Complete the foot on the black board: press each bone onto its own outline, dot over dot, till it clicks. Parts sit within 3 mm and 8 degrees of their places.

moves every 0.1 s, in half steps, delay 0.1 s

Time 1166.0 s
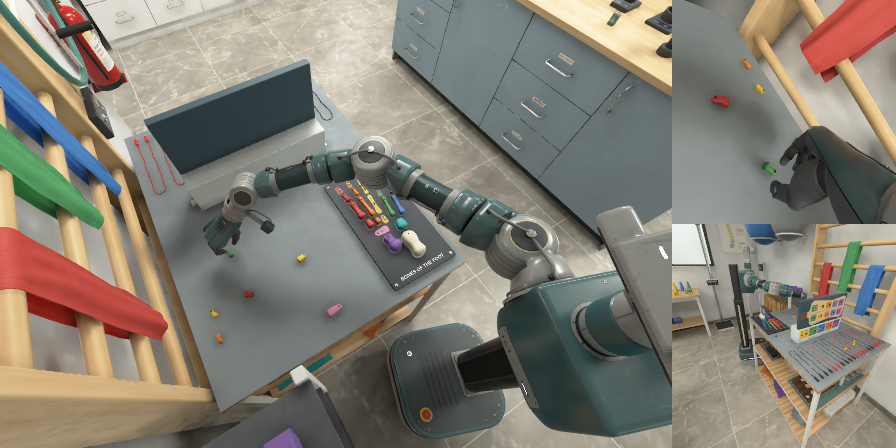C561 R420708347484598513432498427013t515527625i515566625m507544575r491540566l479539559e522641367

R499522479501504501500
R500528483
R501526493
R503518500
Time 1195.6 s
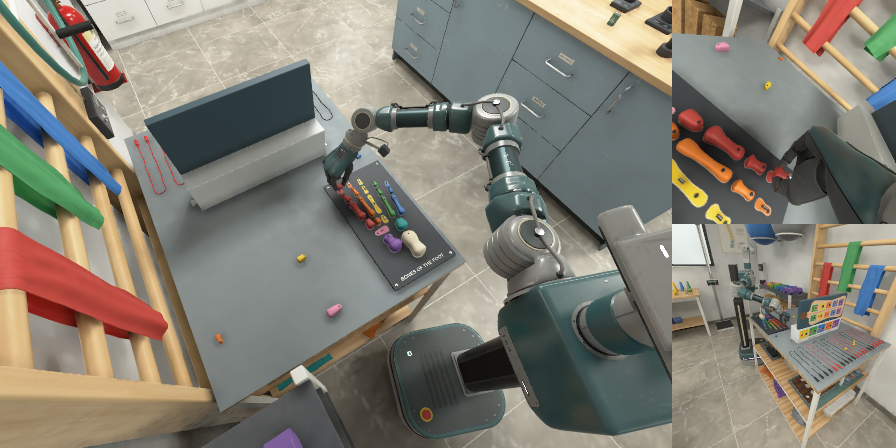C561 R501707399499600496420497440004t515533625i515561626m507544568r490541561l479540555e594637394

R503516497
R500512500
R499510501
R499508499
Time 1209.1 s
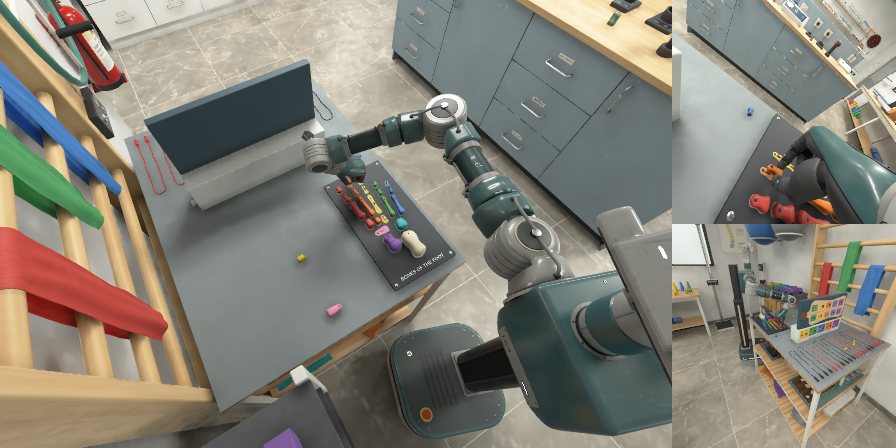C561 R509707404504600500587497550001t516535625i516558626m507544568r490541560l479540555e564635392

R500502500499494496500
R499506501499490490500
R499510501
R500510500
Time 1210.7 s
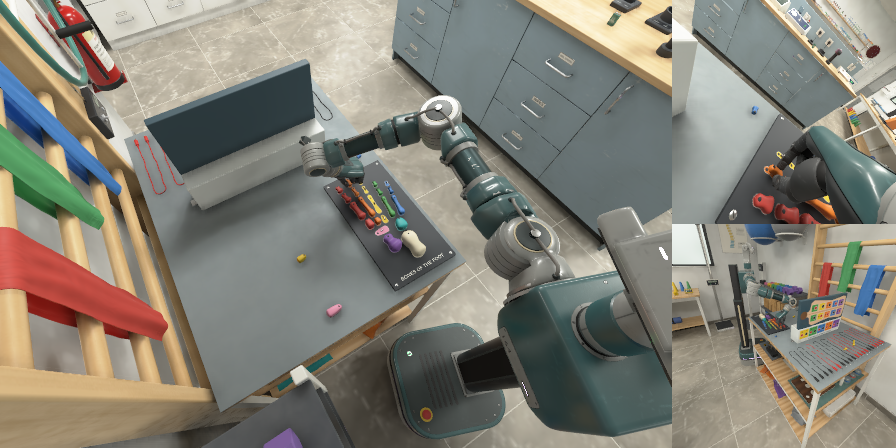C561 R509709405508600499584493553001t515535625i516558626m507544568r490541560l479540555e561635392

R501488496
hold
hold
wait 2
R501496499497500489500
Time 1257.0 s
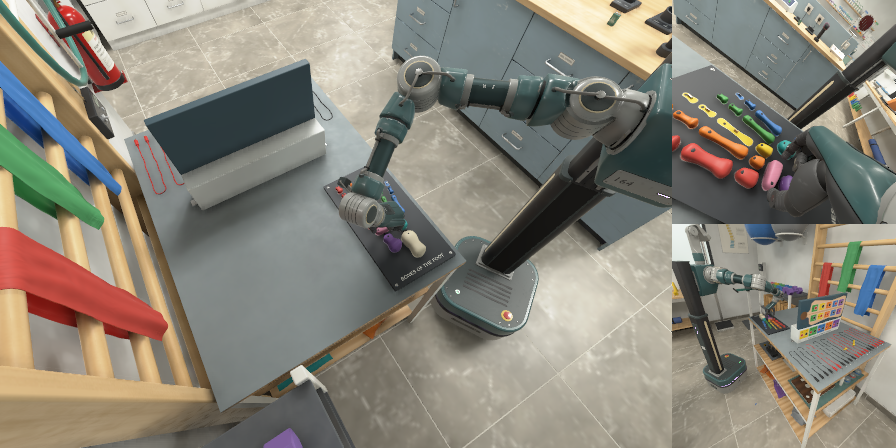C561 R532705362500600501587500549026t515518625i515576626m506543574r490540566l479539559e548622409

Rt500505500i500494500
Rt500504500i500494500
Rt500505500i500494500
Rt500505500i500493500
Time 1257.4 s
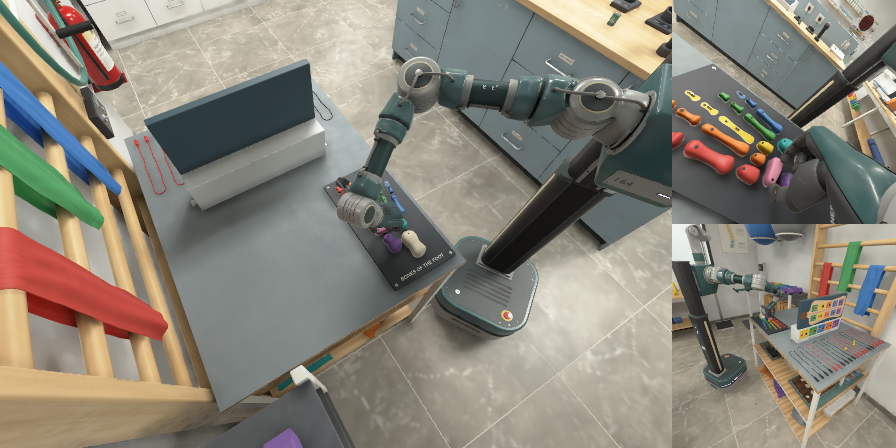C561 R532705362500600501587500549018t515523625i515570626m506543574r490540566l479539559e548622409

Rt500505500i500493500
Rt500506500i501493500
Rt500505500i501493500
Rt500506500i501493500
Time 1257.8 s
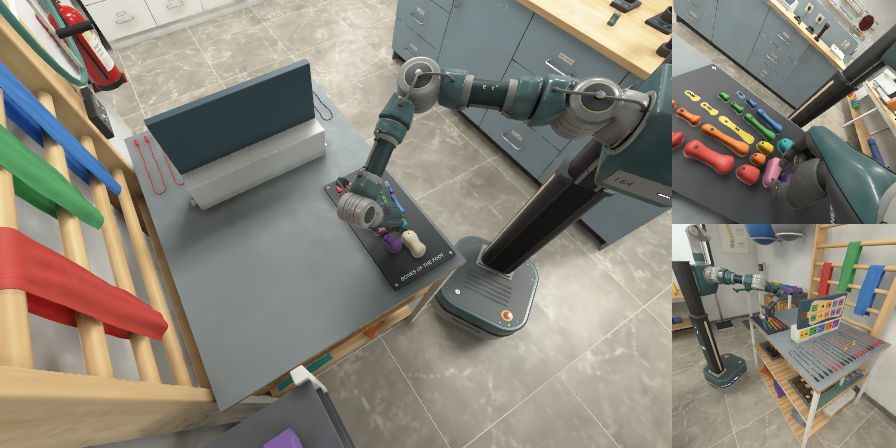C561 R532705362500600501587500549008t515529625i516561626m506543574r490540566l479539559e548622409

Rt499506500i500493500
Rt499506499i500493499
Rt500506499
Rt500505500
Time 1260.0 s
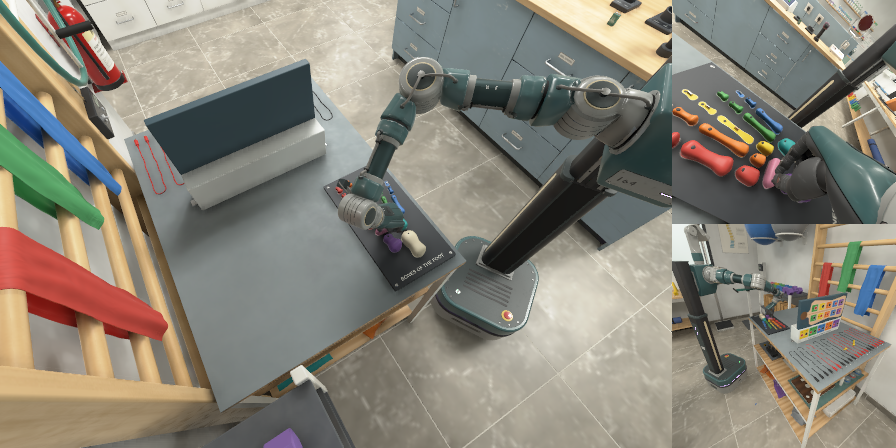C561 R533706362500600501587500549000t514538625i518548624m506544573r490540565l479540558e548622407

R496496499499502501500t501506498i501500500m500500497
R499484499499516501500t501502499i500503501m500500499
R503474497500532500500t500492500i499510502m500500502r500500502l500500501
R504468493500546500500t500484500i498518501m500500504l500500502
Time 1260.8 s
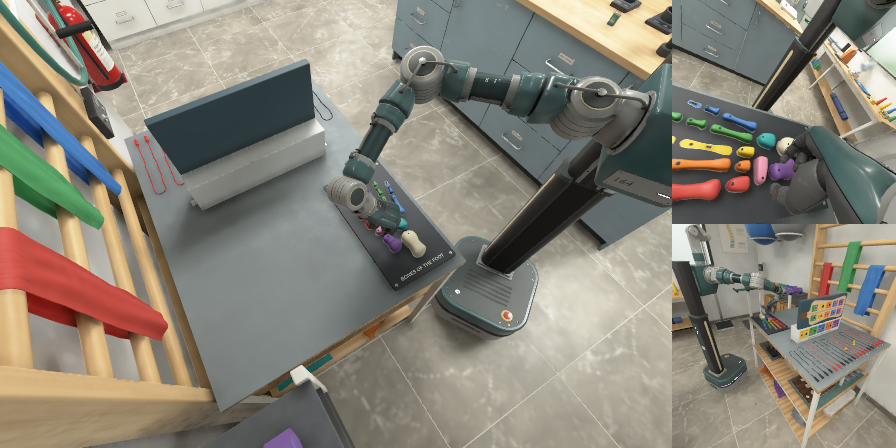C561 R531698358500600501600500495019t514523624i516571626m506543574r490540565l479539559e550619414

R495484469500564500500
R496486467499562501500t500501500
R495488469499562501500
R495492466497564500500
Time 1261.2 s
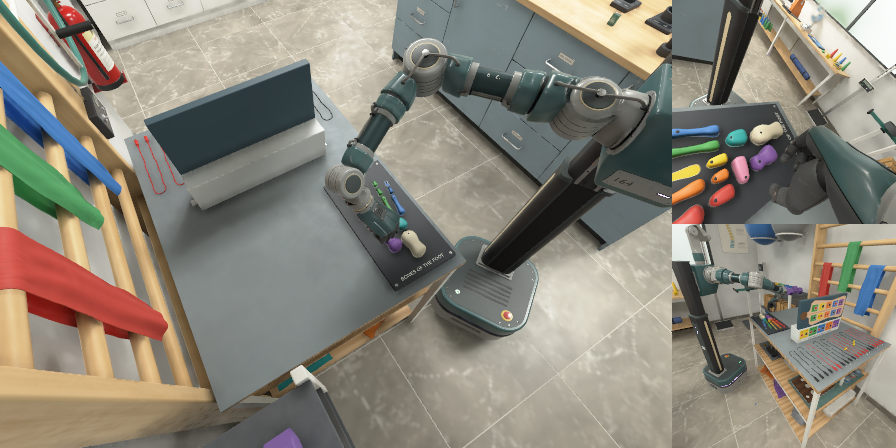C561 R529695351500600501586501449019t515523624i515571626m506543574r490540566l478539559e553617419

R495494466497564500500
R495496466500562500500
R493496467500562500500
R495496469499556501500
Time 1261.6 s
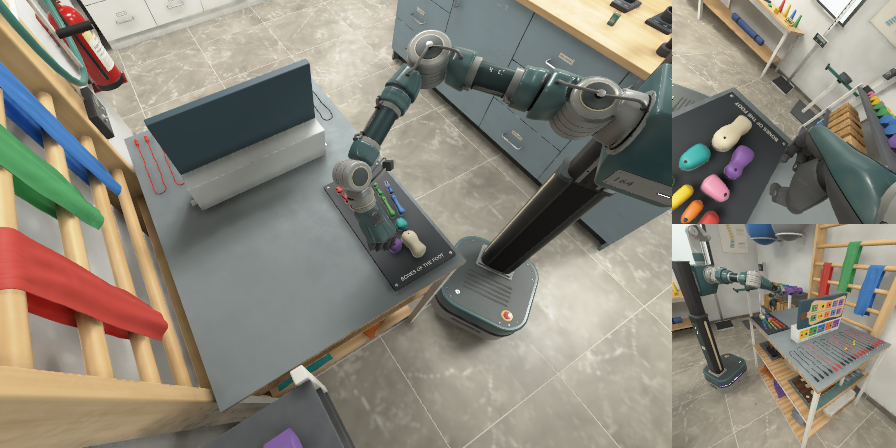C561 R528694344500600501558501419018t515524624i515571626m506543574r490540566l478539559e554615422

R497496475499548501500
R499498484499530501500
R501500493499512501500
hold
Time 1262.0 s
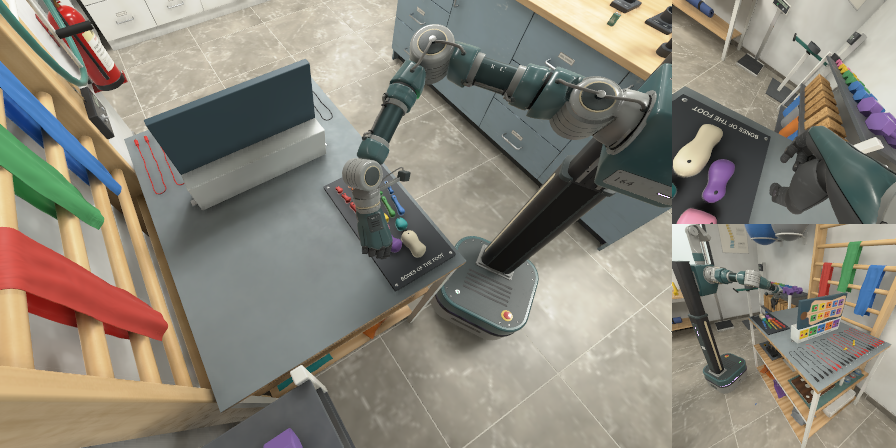C561 R526694339500600500532500405018t515524624i515571626m506543574r490540566l478539559e556614425

R504498501500500500500
R503498503
hold
B498501496
B494502487
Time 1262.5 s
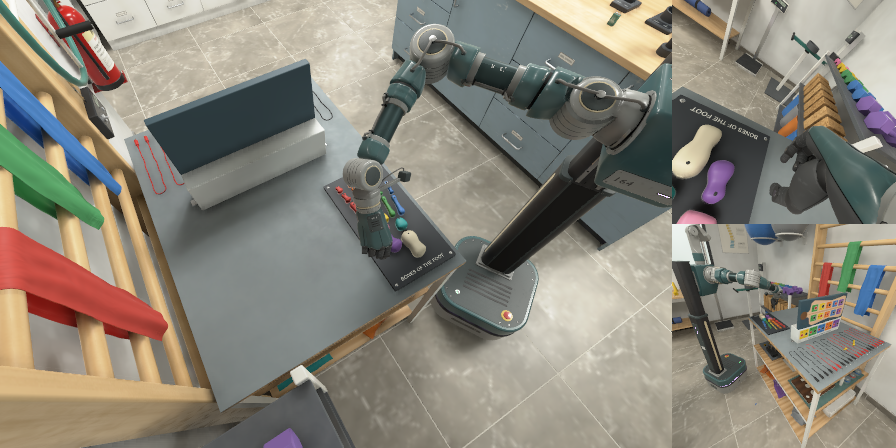C561 R526694339500600500532500405018t515524624i515571626m506543574r490540566l478539559e556614425

B488504475
B481505464
B475507454
B470509444
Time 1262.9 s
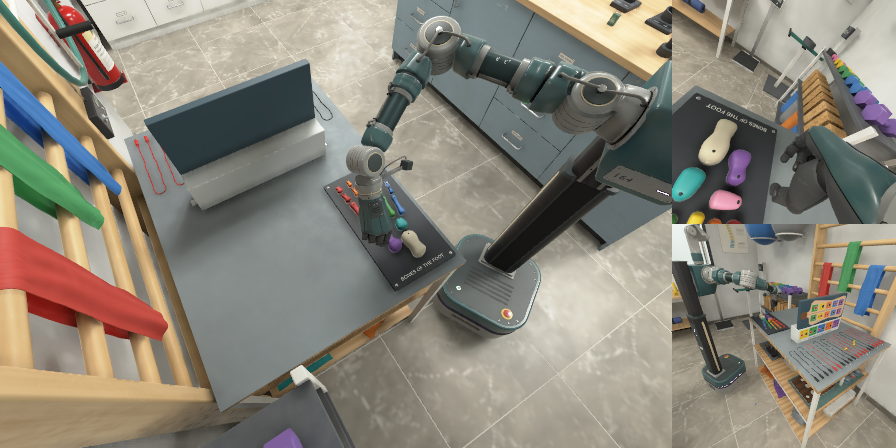C561 R529694356500600500524500403018t515524624i515571626m506543574r490540566l478539559e568614442

B467511436
B464512430
B462513426
B461514423
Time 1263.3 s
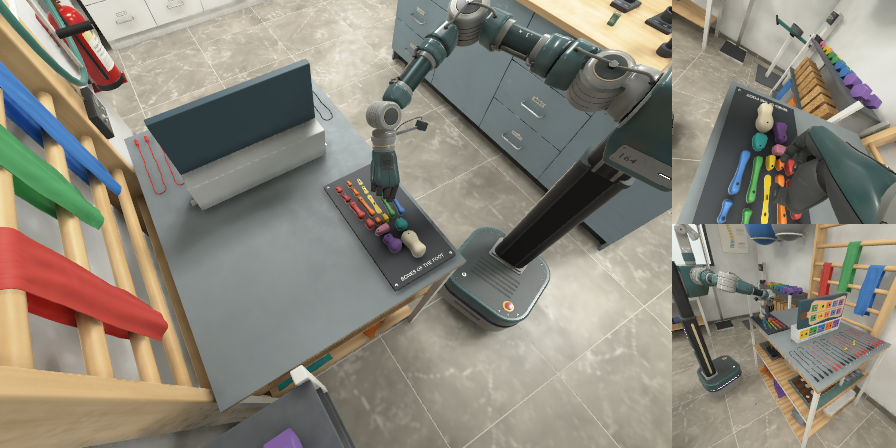C561 R538694389500600500507500400018t515524624i515571626m506543574r490540566l478539559e588614465

B460514422
B460514423
B461513425
B464513429
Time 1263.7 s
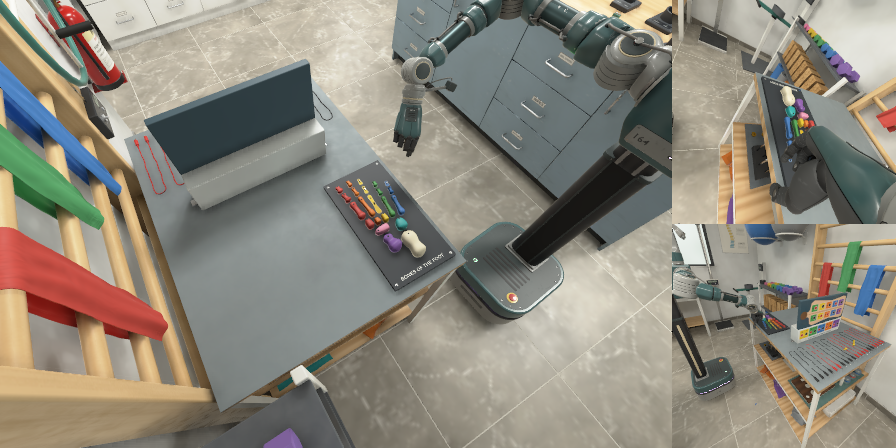C561 R559694431500600500484500401018t515524624i515571626m506543574r490540566l478539559e626614493

B467511434
B470510442
B474508451
B480506461
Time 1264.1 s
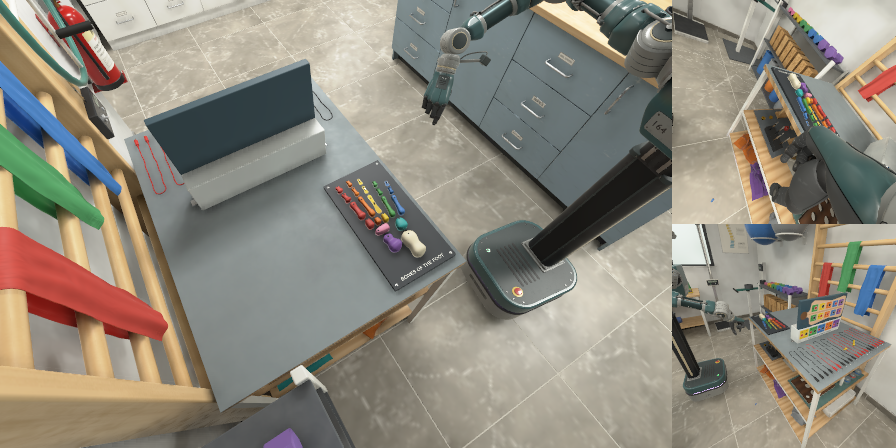C561 R586694463500600500464500407018t515524624i515571626m506543574r490540566l478539559e663614510

B486504471
B491502482
hold
hold
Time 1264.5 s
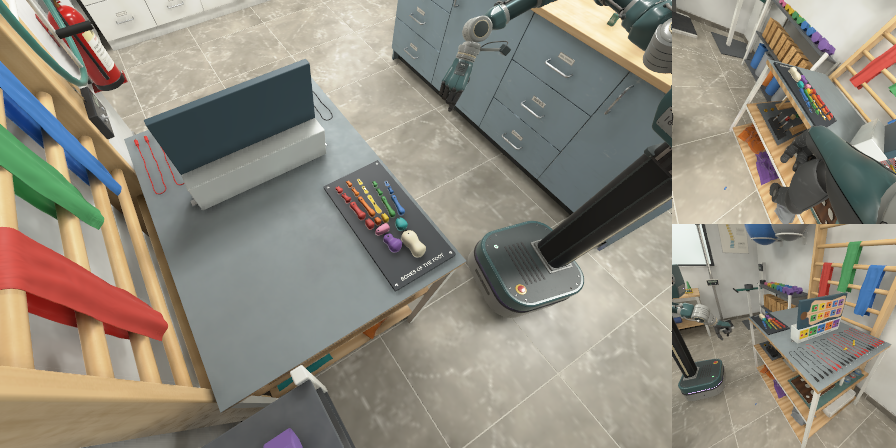C561 R600694475500600500456500410018t515524624i515571626m506543574r490540566l478539559e681614515

hold
hold
hold
hold
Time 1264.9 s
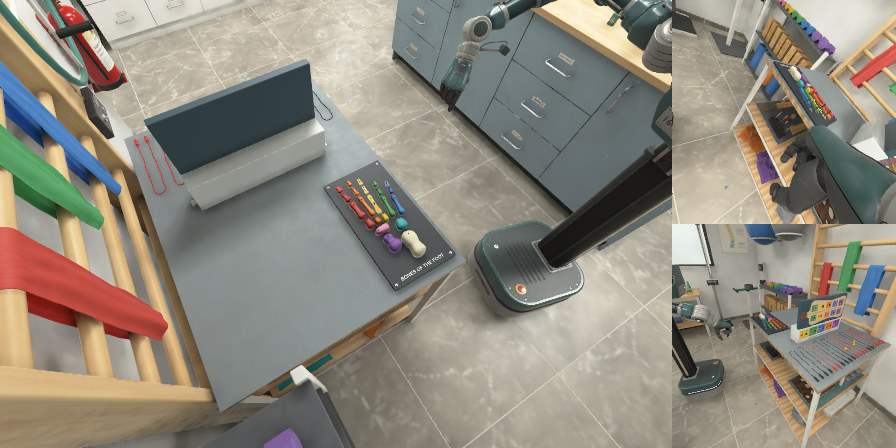C561 R599694475500600500456500410018t515524624i515571626m506543574r490540566l478539559e680614515

R504500499
R501506499e499508499
R501512499e499516499
R501518499e500522500
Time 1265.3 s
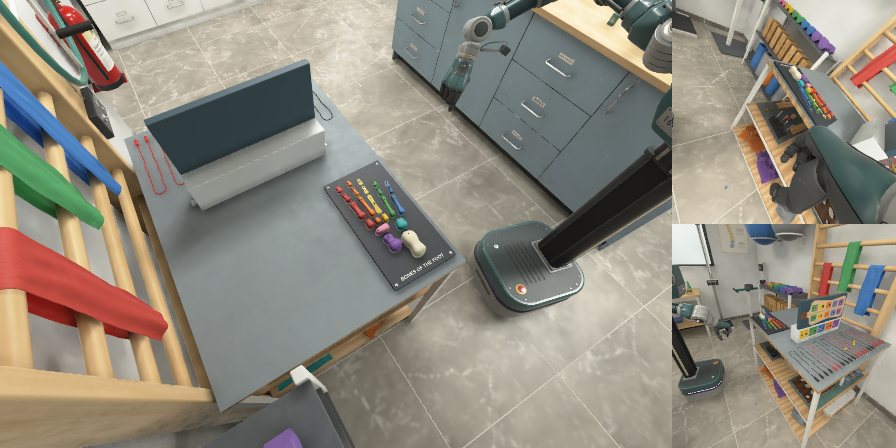C561 R599695475500600500456500410018t515524624i515571626m506543574r490540566l478539559e681614515

R503524497e500528500
R503532497e500536500
R501538499e500542500
R503544500e499546499
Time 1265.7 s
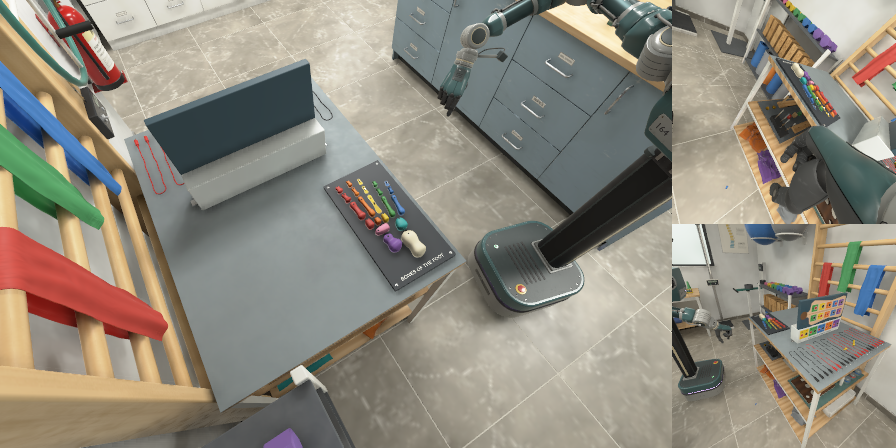C561 R599700475500600500456500410018t515524624i515571626m506543574r490540566l478539559e681620515

R503550500e497548500
R503554497e496548499
R503552497e496548499
R503546497e497546500
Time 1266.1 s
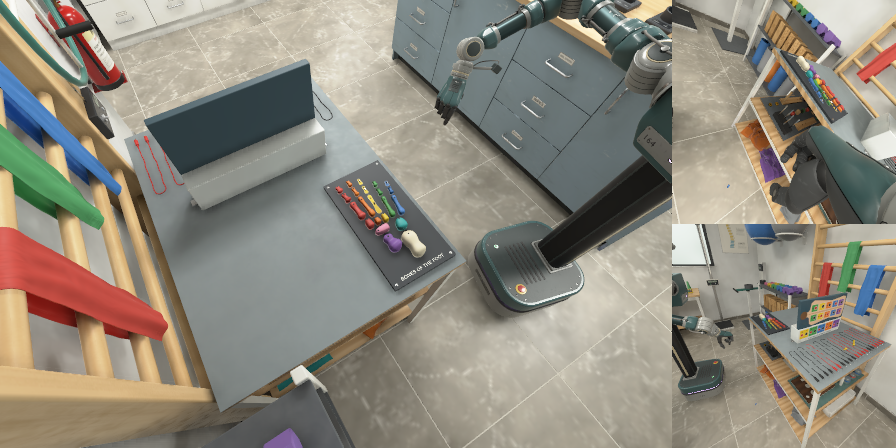C561 R599712475500600500456500410018t515524624i515571626m506543574r490540566l478539559e680630515

R501540499e499544499
R501542499e497544500
R501540499e500544500
R501538499e500544500
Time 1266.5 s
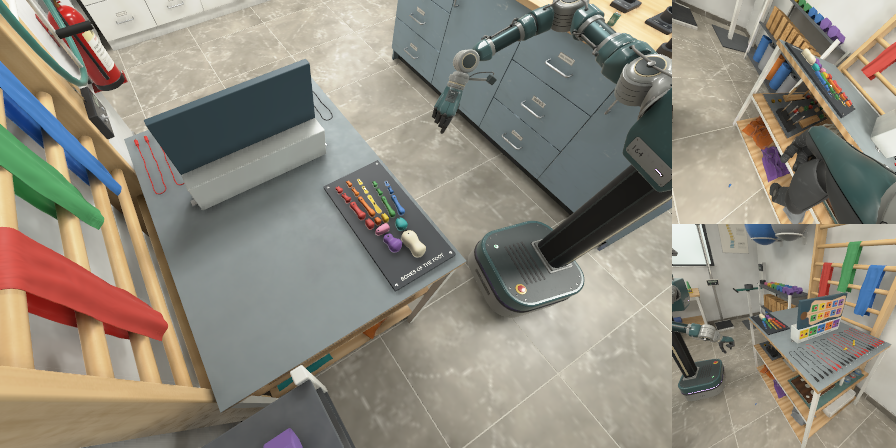C561 R599723475500600500456500410018t515524624i515571626m506543574r490540566l478539559e680642515

R503540497e500544500
R503544497e499544499
R501542499e499544499
R501542499e500546500
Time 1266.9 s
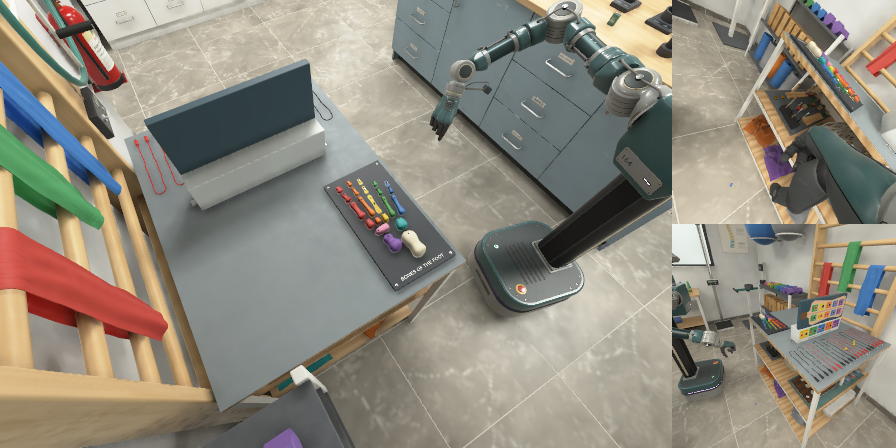C561 R600732475500600500456500410018t515524624i515571626m506543574r490540566l478539559e680652515

R501544499e500546500
R501544499e499546499
R501542499e500544500
R503542497e500544500
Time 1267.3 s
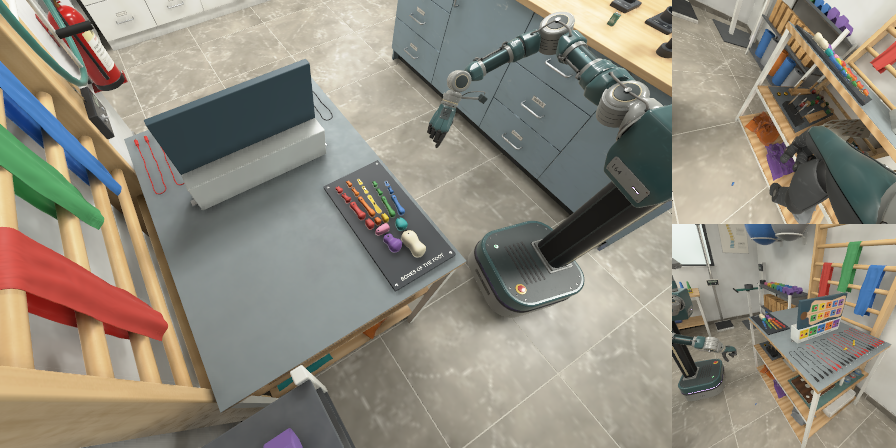C561 R599741475500600500456500410018t515524624i515571626m506543574r490540566l478539559e680659515

R504540499e500544500
R503542500e500544500
R501542499e497546500
R501544499e497546500
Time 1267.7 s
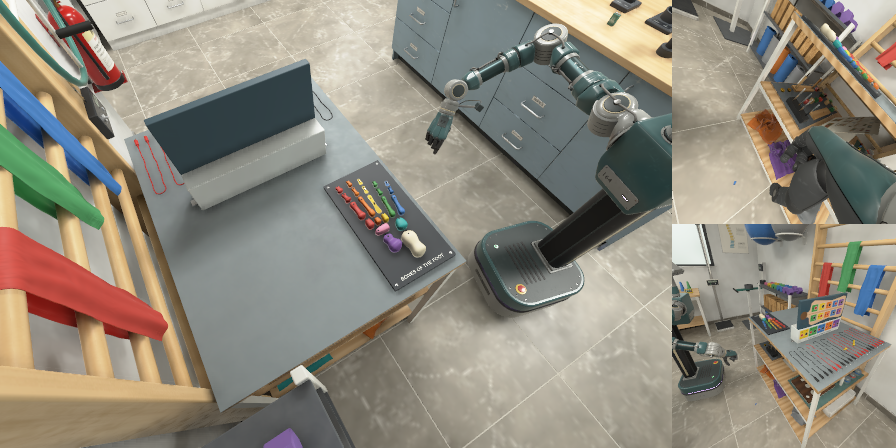C561 R600750475500600500456500410018t515524624i515571626m506543574r490540566l478539559e680669515

R501540499e500544500
R501540499e500544500
R501540499e500544500
R501544499e497544500
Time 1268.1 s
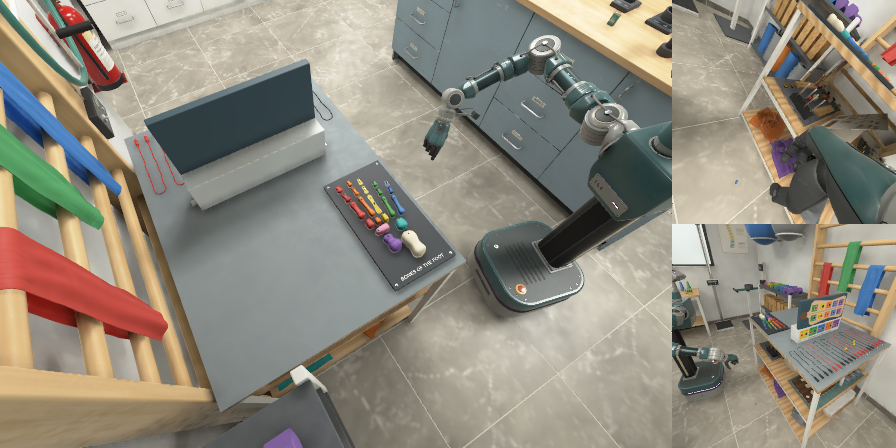C561 R599760475500600500456500410018t515524624i515571626m506543574r490540566l478539559e680678515

R501542499e497542500
R501540499e499540499
R501536499e500540500
R501538499e500542500
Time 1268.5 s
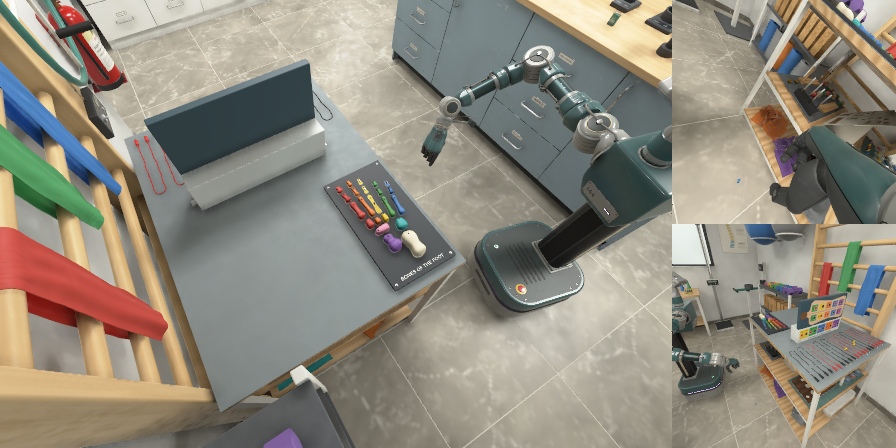C561 R599770475500600500456500410018t515524624i515571626m506543574r490540566l478539559e680690515

R501540499e500542500
R501538499e500542500
R501538499e500542500
R503540500e500542500
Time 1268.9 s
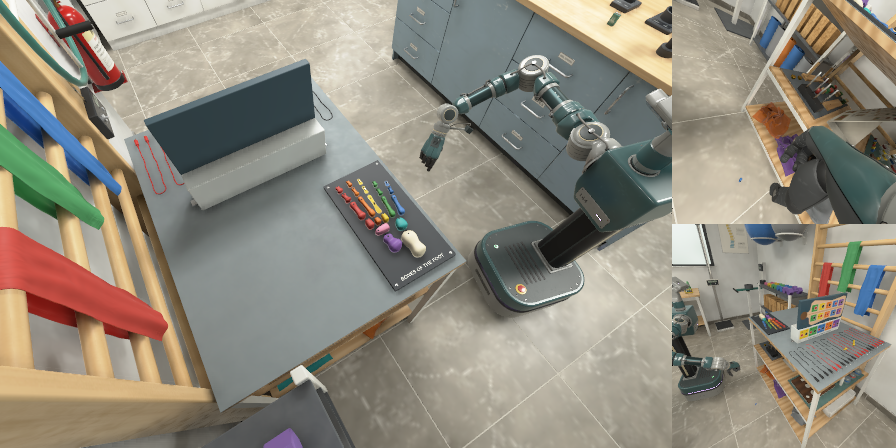C561 R599778475500600500456500410018t515524624i515571626m506543574r490540566l478539559e680697515

R503538500e500542500
R501532499e503540500
R501524499e503536500
R501516499e500524500
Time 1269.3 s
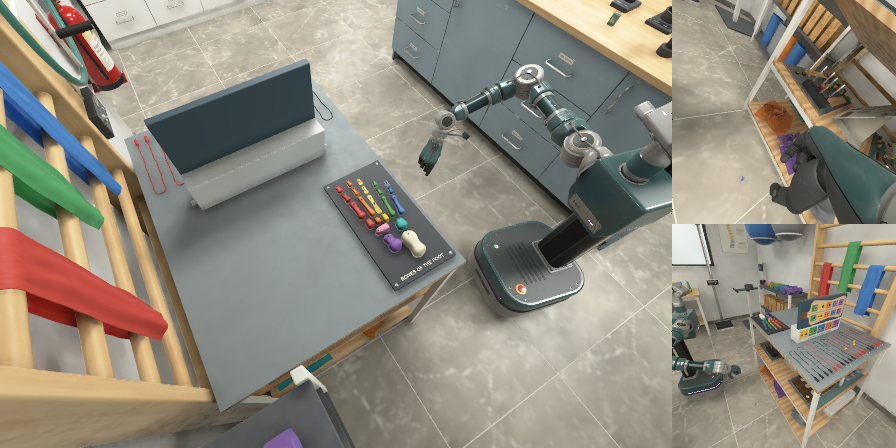C561 R600786475500600500456500410018t515524624i515571626m506543574r490540566l478539559e680705515

R501510499e500512500
Re497506500
hold
hold
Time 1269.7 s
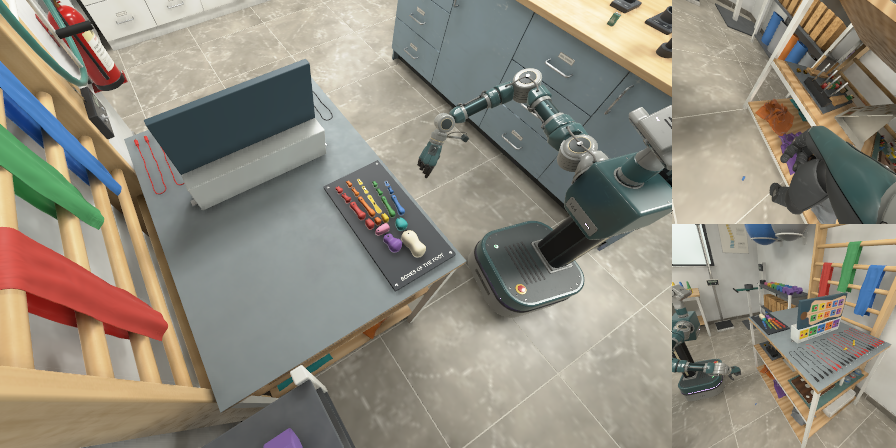C561 R600789475500600500456500410018t515524624i515571626m506543574r490540566l478539559e681709515

R501502499
R501506499e497508500
R501514499e499516499
R501522499e499526499
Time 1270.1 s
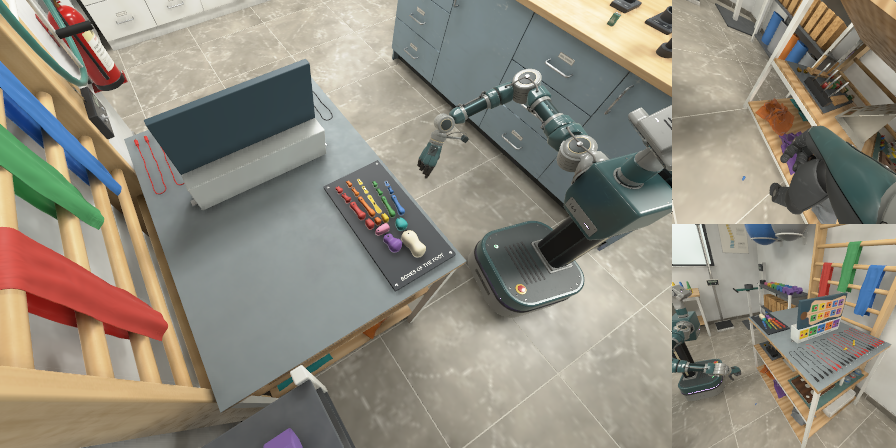C561 R600790475500600500456500410018t515524624i515571626m506543574r490540566l478539559e681709515

R501530499e500532500
R501536499e500540500
R501544499e499546499
R501552499e497548500
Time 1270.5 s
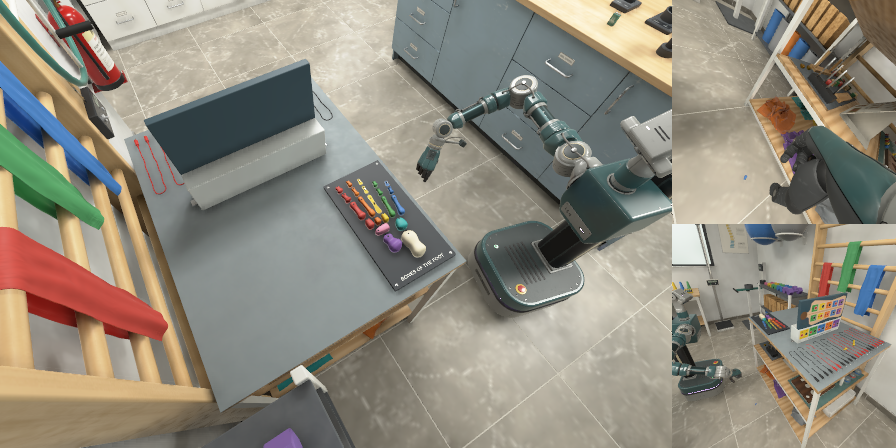C561 R600797475500600500456500410018t515524624i515571626m506543574r490540566l478539559e681716515

R500554500e496548499
R500548500e497546500
R503546500e497544500
R501540499e500542500
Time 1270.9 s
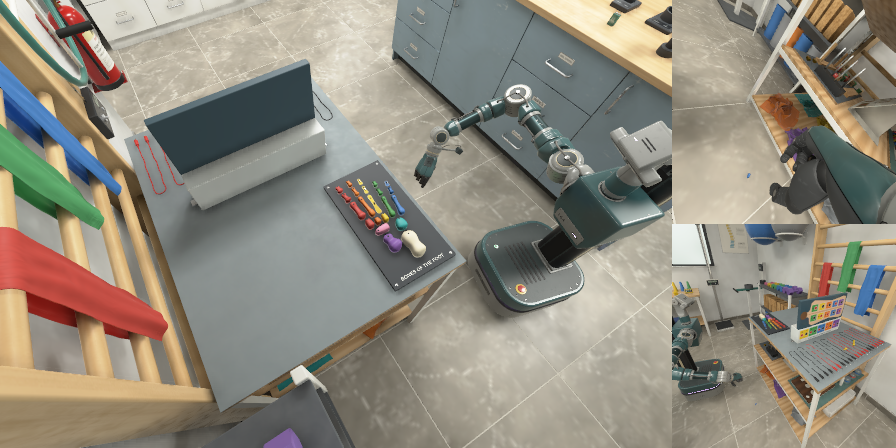C561 R599809475500600500456500410018t515524624i515571626m506543574r490540566l478539559e680726515

R501540499e500542500
R501540499e499542499
R501540499e500542500
R501540499e500544500
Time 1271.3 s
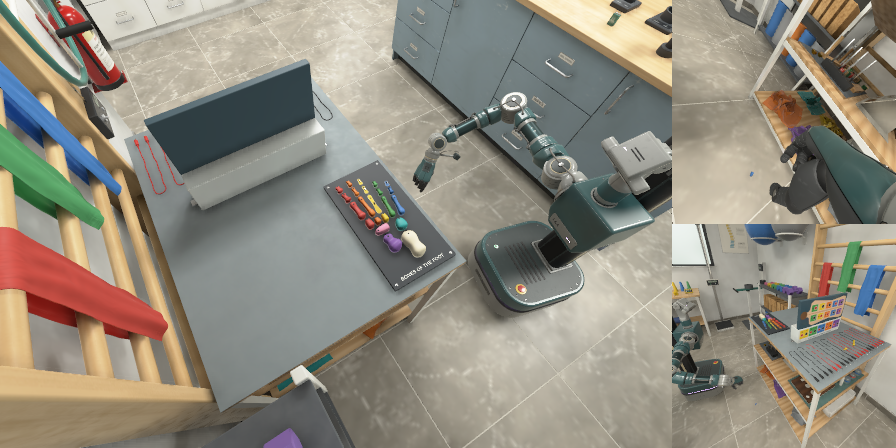C561 R600818475500600500456500410018t515524624i515571626m506543574r490540566l478539559e680735515

R501542499e500546500
R501544499e499546499
R501546499e497546500
R501542499e500544500
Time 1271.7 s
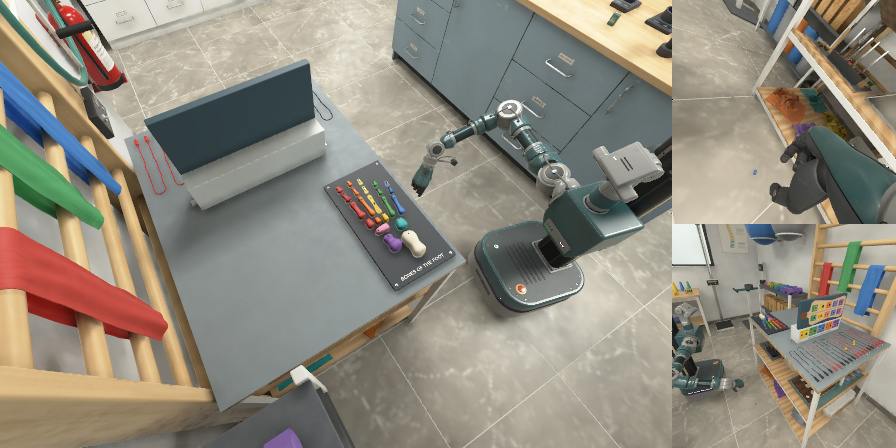C561 R600828475500600500456500410018t515524624i515571626m506543574r490540566l478539559e680745515

R500540500e500544500
R500542500e500544500
R501544499e499544499
R501542499e500544500
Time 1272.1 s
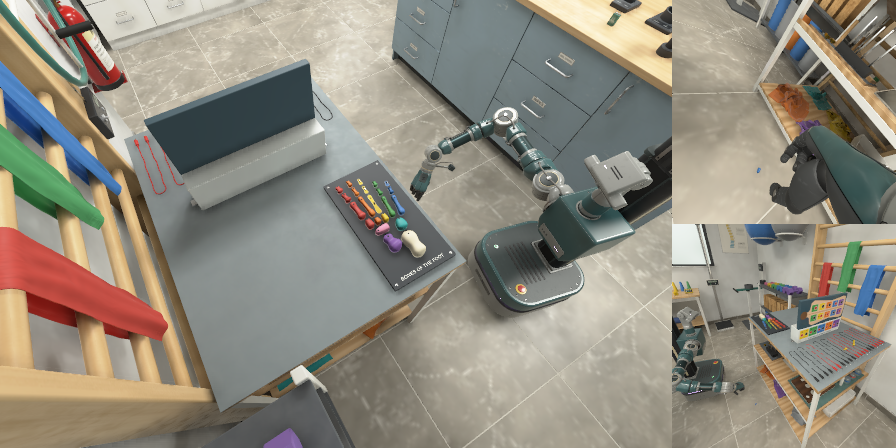C561 R600837475500600500456500410018t515524624i515571626m506543574r490540566l478539559e680755515

R500540500e500544500
R500542500e500544500
R501540499e500544500
R501542499e500546500
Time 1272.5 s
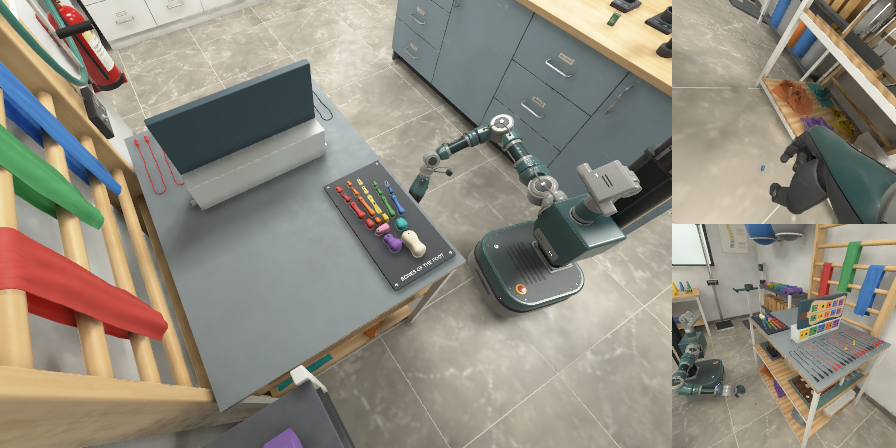C561 R600847475500600500456500410018t515524624i515571626m506543574r490540566l478539559e680764515

R500542500e500546500
R500542500e499546499
R501542499e500544500
R501540499e500544500
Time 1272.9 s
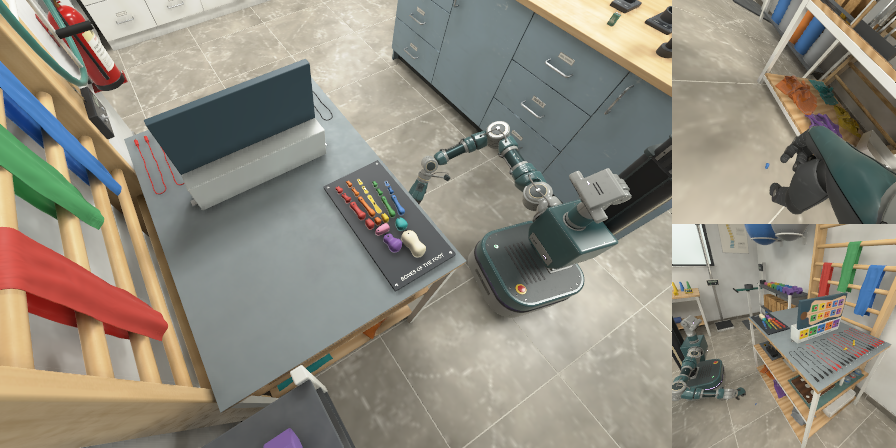C561 R600857475500600500456500410018t515524624i515571626m506543574r490540566l478539559e680776515

R500534500e501544501
R500526500e503538500
R501518499e500524500
R501510499e500510500
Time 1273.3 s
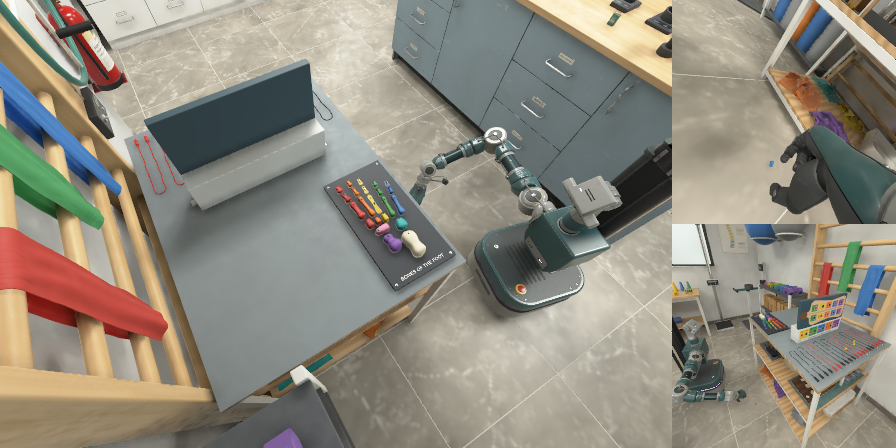C561 R600863475500600500456500410018t515524624i515571626m506543574r490540566l478539559e681783515

R500502500
hold
hold
hold
R489516494500498500500t501504500i500497500
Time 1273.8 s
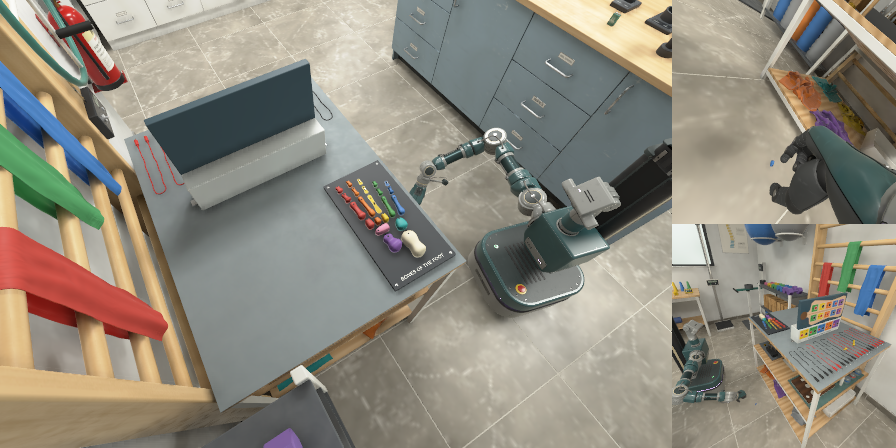C561 R600864475500600500456500410018t515524624i515571626m506543574r490540566l478539559e681784515

R473532487500496500500
R458550480500494500500t500504500i499497500
R448562476500492500500t500503500i500497500
R439578470500492500500t500503500i500496500
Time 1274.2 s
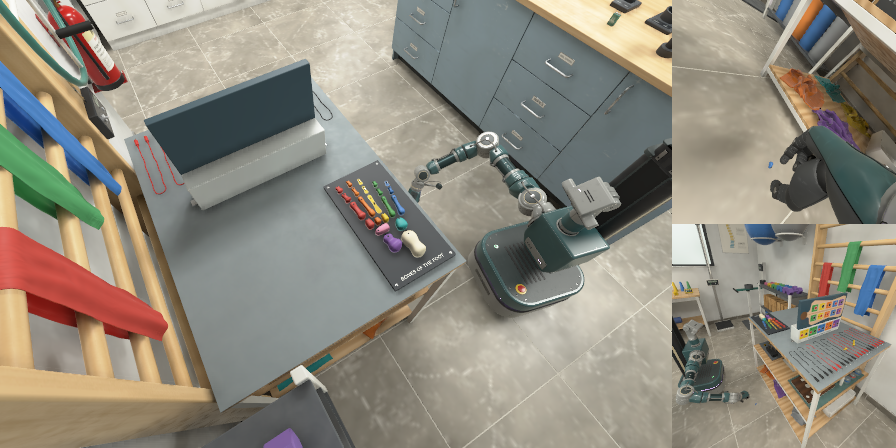C561 R593872472500600500459500409013t515528624i515568626m506543574r490540566l478539559e673788513

R432586468501490501500t500503500i500496500
R432592468501490501500t500503500i500496500
R435592468501490501500t500503500i500496500
R445584473501492501500t500503500i501496500e431566430
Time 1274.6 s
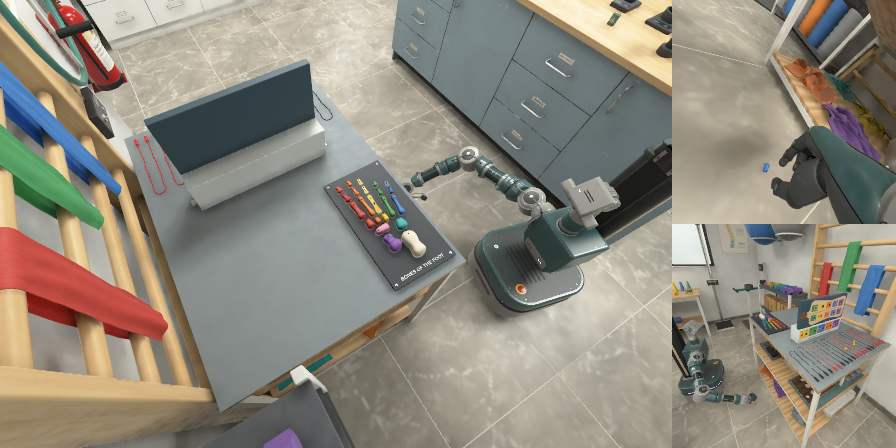C561 R579891465501600500466500406007t515531624i515564626m506543574r490540566l478539559e655800503

R458572480500492503500t500503500i501496500e442558433
R470554487500494503500t499503500i500496500
R480538491t500503500i500496500
R490518496t500503500i500496500
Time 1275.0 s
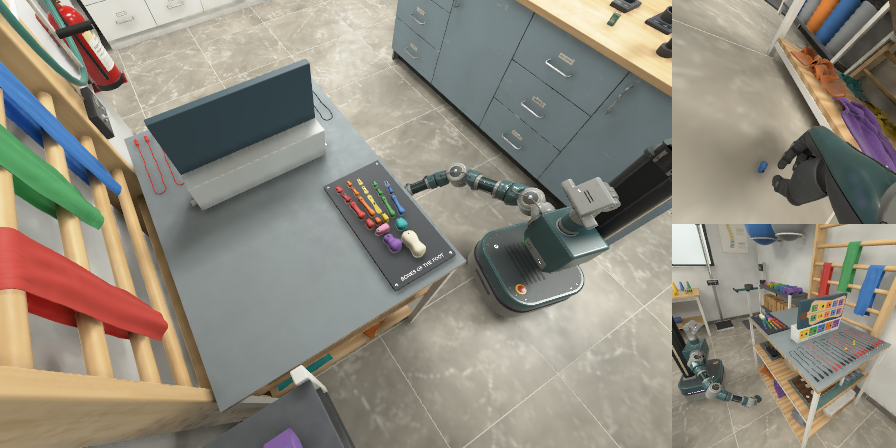C561 R570906461500600499471500404001t515535624i516559626m506543574r490540566l478539559e643813489

Rt500504500i500495500
Ri501495499
Rt500504500i501496499
Rt500504500
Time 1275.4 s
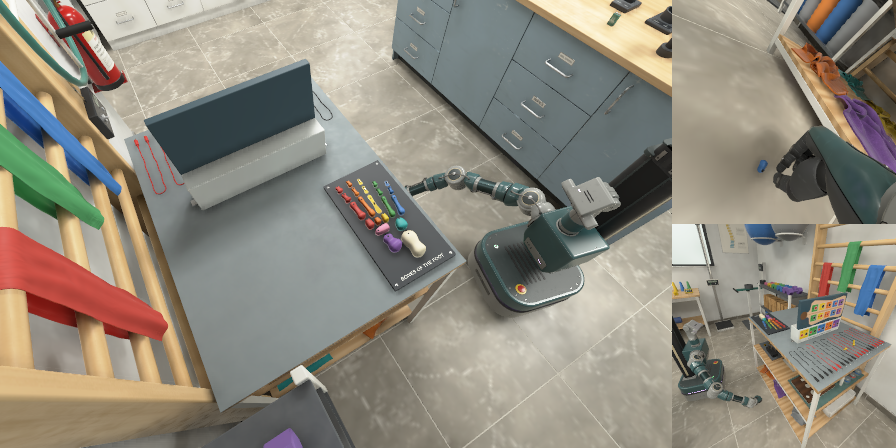C561 R569907461500600500471500404000t515540624i517553625m506543574r490540566l478539559e641815486

Rt500504500i500499500
R499498501t500503499i500496499
R499496501500498500500t501508497i501490497m500500497r500500498l500500498
Rr500500497l501500497
Rt501504499i501495499m500500497r500500497
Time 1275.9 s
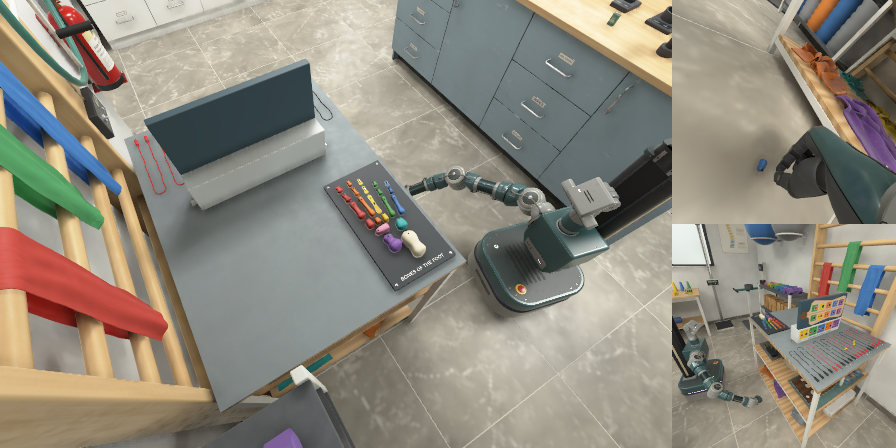C561 R569907461500600500471500404000t515541624i517552626m506543574r490540565l478539559e641815486

Ri501496499m500500497r500500497l501501498
Rt500504499m500500497l500501498
R504502493r500501498
R510506482
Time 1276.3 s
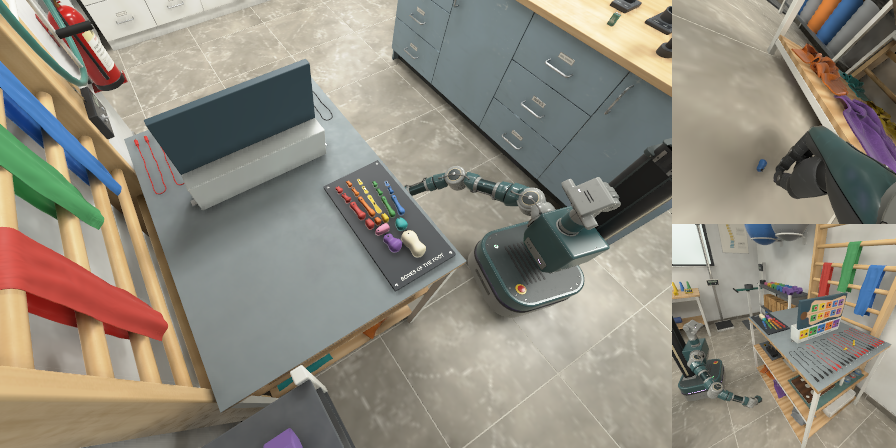C561 R569907461500600500471500404000t515540625i517551626m506544569r490540562l479540556e641815486

R517510475500498500500
R519512473
R513512479500498500500
R507510490
